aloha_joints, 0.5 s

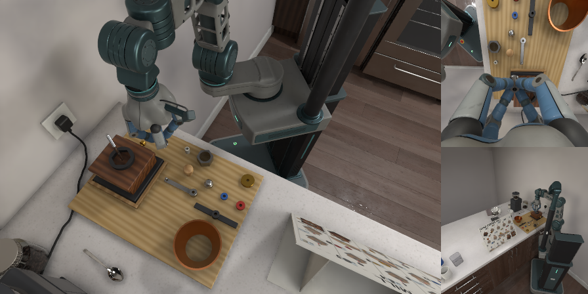R joints 3 -55 3 87 -2 90 50, 428 260 1126, 0 0 -100, 100 8 0, 13, tips 0 -16 156, 16 0 158, 0 16 157, -15 0 158. Torso joints 581. Base. Camera 377 648 1699, -13 -49 -87, -97 24 1
[0.049, -0.968, 0.053, 1.523, -0.028, 1.566, 0.867, 0.08, 0.000, -0.016, 0.156, 0.016, 0.000, 0.158, 0.000, 0.016, 0.157, -0.015, 0.000, 0.158, 0.581, 0.000, 0.000, 0.000]

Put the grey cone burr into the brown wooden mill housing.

[-0.113, -0.531, 0.229, 1.119, -0.009, 1.793, 0.573, 0.00, 0.000, -0.007, 0.152, -0.002, 0.000, 0.147, 0.000, -0.002, 0.148, 0.003, 0.000, 0.147, 0.581, 0.000, 0.000, 0.000]
